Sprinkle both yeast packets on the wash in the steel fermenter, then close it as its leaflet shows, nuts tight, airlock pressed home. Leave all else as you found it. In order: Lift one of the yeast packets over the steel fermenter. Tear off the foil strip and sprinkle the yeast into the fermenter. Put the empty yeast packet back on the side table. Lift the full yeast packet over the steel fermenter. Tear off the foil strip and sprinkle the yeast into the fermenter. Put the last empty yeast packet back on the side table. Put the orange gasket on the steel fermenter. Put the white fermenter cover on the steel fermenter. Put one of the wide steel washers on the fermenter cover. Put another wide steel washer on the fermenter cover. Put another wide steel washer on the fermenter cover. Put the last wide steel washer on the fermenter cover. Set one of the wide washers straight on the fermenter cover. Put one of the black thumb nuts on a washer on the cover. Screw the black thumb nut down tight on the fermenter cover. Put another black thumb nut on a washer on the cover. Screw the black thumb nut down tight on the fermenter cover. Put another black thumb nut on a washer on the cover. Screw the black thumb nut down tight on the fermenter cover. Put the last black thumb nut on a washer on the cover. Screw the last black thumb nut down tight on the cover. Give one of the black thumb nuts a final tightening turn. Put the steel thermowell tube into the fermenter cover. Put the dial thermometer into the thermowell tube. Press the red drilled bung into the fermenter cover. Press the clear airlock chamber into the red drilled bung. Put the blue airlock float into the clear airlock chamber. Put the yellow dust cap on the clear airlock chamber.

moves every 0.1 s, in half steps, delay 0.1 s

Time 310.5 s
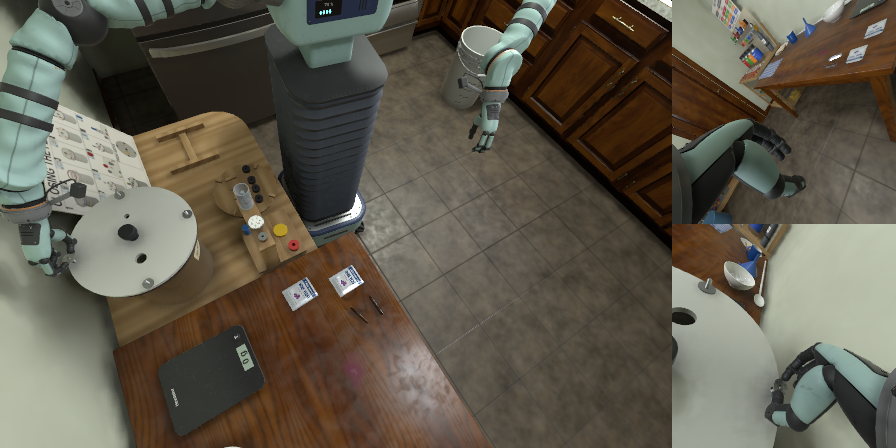C563 R374658303500600500498500400009t515523591i515553592m505537557e395584389 L612660399500600500487500599033t513483604i517439605m503438605e640580479

hold
R501500501
R500504503
R500502503
hold
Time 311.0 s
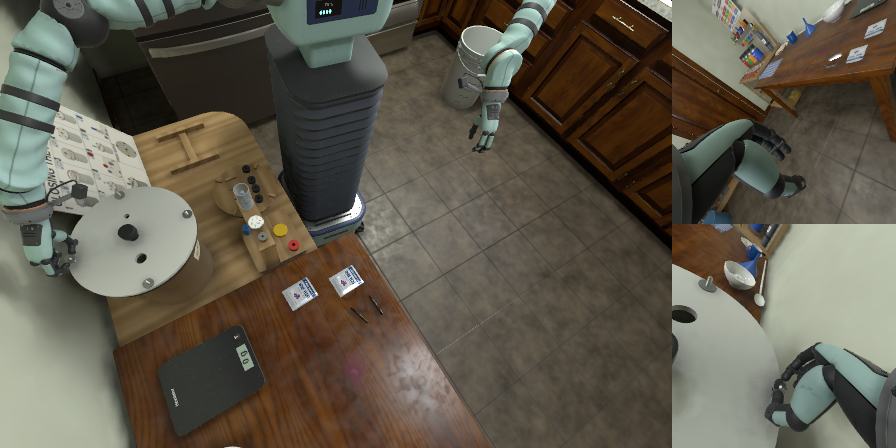C563 R374659303500600500498500400009t515523591i515553592m505537557e395585389 L612660399500600500487500599033t513483604i517439605m503438605e640580479

hold
R500502503e499512501
R500508503e499518504
hold
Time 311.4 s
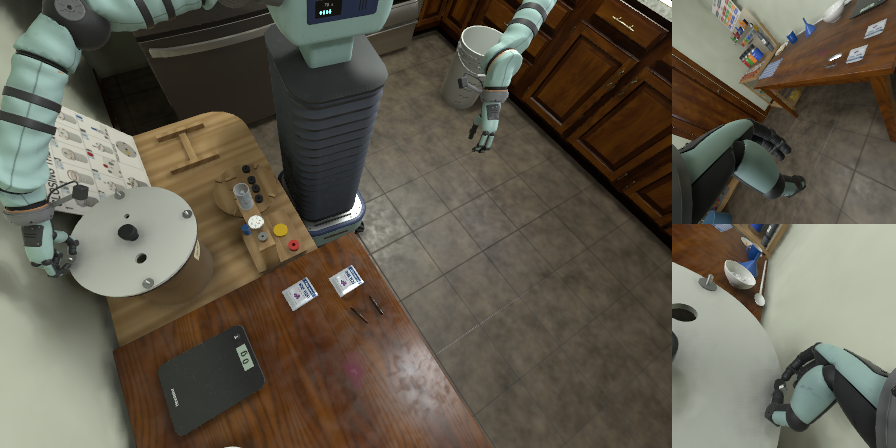C563 R374660303500600500498500400009t515523591i515553592m505537557e395586389 L612660399500600500487500599033t513483604i517439605m503438605e640580479

hold
hold
Rt500501499
R501494501t500501500i500499500
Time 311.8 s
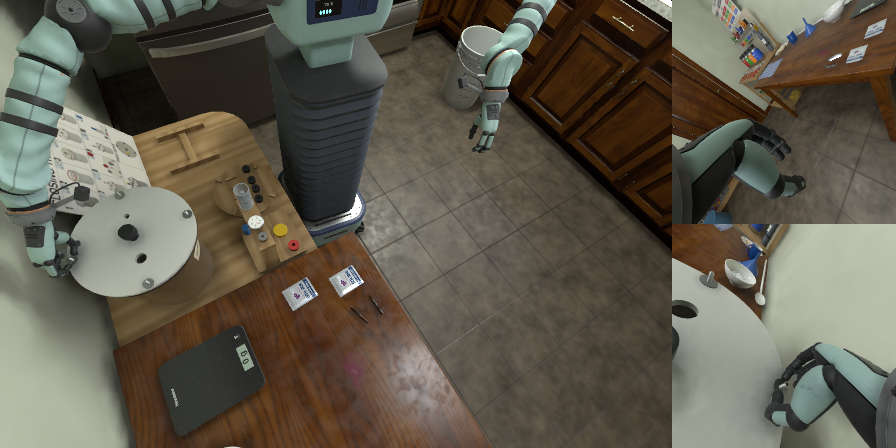C563 R374660303500600500498500400009t515523591i515553592m505537557e395587390 L612660399500600500487500599033t513483604i517439605m503438605e640580479

Rt500499500i500501500
R502490504t500498500i500502500
R502478504t500497500i500503500
R500468503t499493500i499508499m500500503
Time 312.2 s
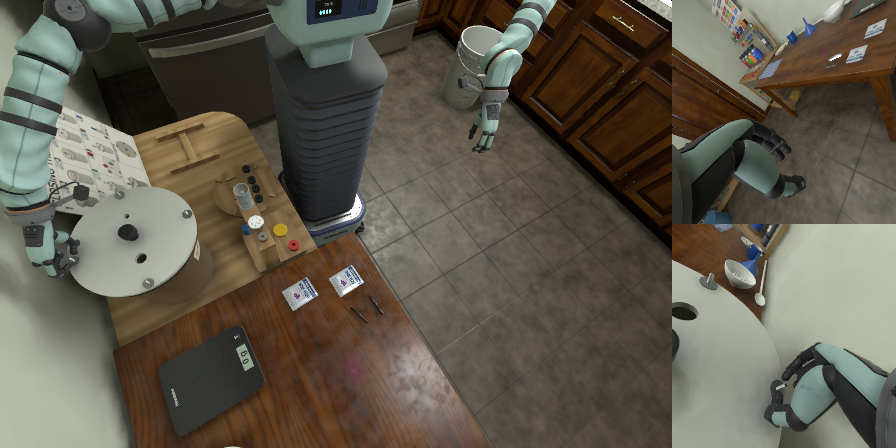C563 R375659303500600500497500400011t515522591i515554592m505537557e394587390 L612660399500600500487500599033t513483604i517439605m503438605e640580479

R500466503t499495500m500500504
R500468503m500500504
R501480501m500500503
hold
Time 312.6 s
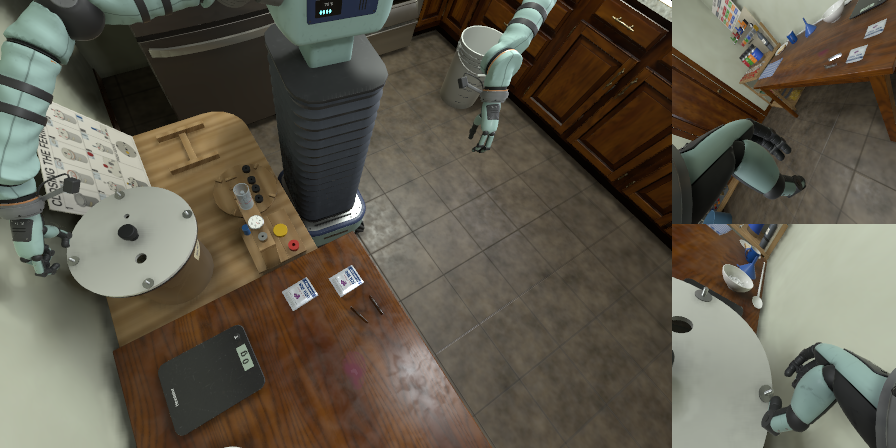C563 R374653303500600500497500400020t514517591i514562591m505537561e394583391 L612660399500600500487500599033t513483604i517439605m503438605e640580479

hold
Rm500500501
hold
Rt500499503i500503505m500500504
Rt500492510i500511511m499504519
Rt500481513i502521513m498524537
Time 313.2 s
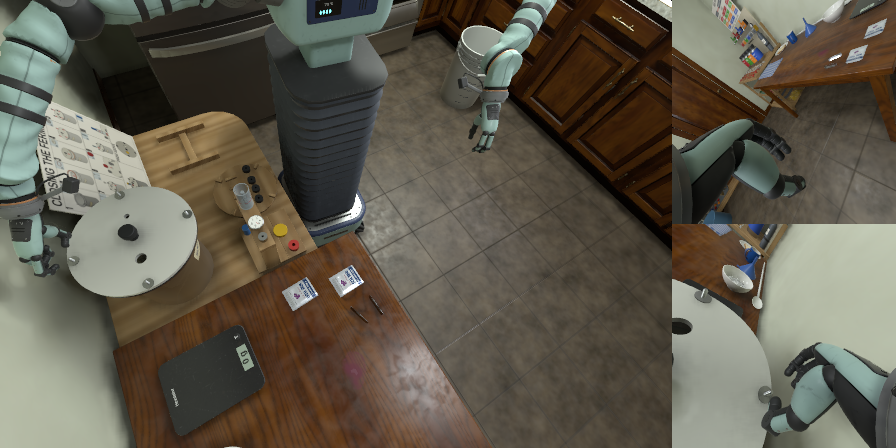C563 R374653303500600500498500400024t514515594i513566597m505536568e394583391 L612660399500600500487500599033t513483604i517439605m503438605e640580479

Rt500477509i503522507m498544537
Rt500481503i504514501m499545523
Rt499490500i503506499m500533507
Rt499495499m500516500
